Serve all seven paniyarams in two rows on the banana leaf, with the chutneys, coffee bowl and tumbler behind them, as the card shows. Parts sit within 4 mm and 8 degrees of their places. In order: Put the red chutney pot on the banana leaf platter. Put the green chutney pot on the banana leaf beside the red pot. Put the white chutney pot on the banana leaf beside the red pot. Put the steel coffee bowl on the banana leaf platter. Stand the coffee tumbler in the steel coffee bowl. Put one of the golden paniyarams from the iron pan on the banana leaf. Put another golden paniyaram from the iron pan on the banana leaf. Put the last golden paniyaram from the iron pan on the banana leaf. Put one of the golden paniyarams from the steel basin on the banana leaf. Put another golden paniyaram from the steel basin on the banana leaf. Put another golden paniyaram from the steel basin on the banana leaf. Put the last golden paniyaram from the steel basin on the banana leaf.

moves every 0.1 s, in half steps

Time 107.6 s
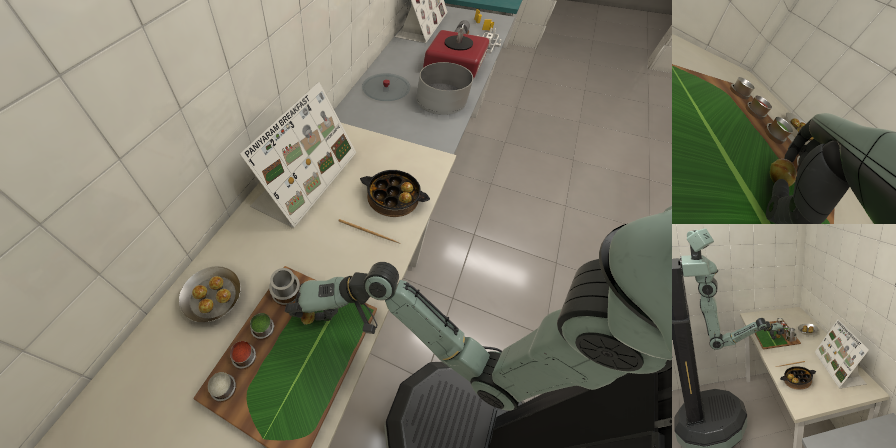C553 R469730342468595503405468502016t522531629i523581631m508553581r487549572e581717297

hold
Rt500498500i500502500
Rt500497500i500503500m500500502r500500502
Rm500499505r500499504
Rm500499506r500499505
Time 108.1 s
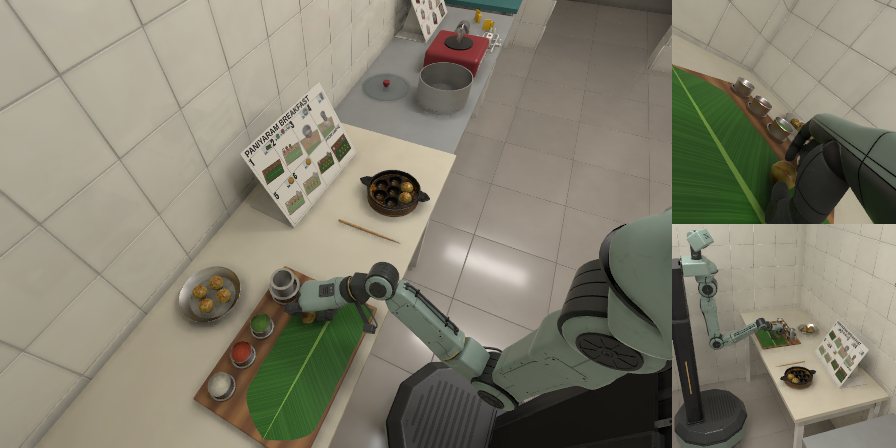C553 R469730342468595503405468502021t522528629i523584630m508552585r487549575e581717297

Rt500499500i500501500m500500505r500499505
R502498500t500497500i499504500r500500503
R506496500t500497500m500500502
R510492500500500496500r500500501
R514486502500500490500
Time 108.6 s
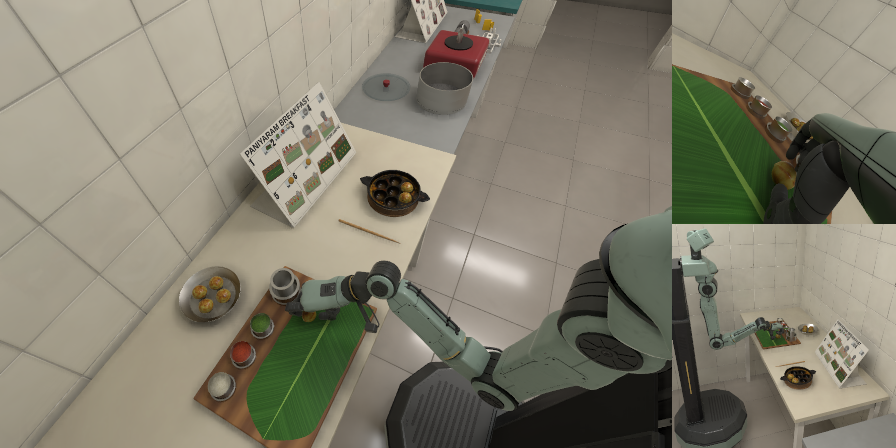C553 R471729343470595504405470502026t522525629i522588631m508552589r487548579e581717297

R514482502499500482500
R514484500499500476500
R512488498499500476500
R514492498499500474500
R512496498499498474500
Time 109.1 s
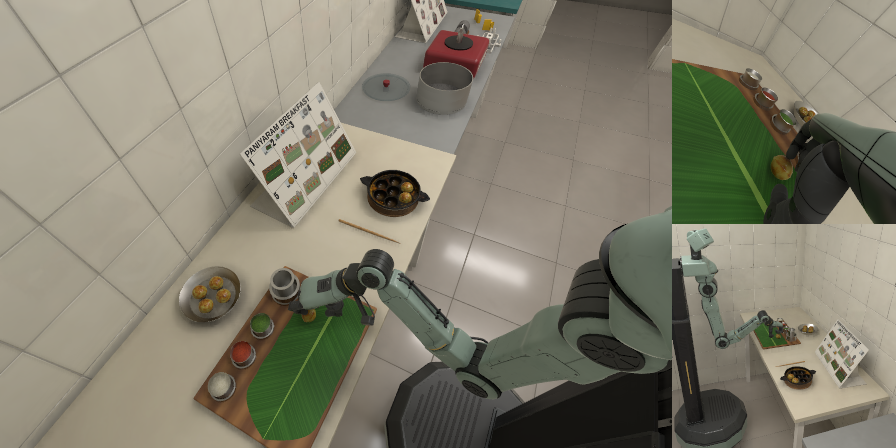C553 R476726343489599503401489502026t522525629i522588631m508552590r487548580e573716303

R510498498499498478500
R512502498498500486500
R516502499
R520502499
R518504499
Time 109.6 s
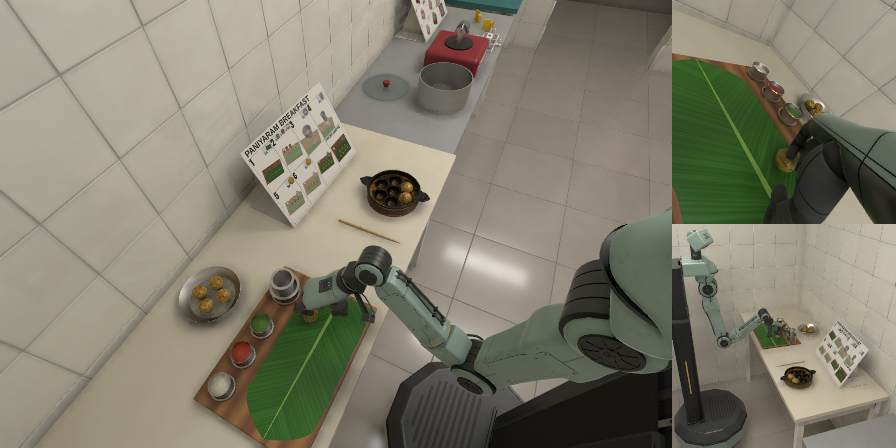C553 R481726342500600502400499502026t522525629i522588630m508552590r487548580e571715304

R514502498
R512500498
R510496500
R506490500
R492482500
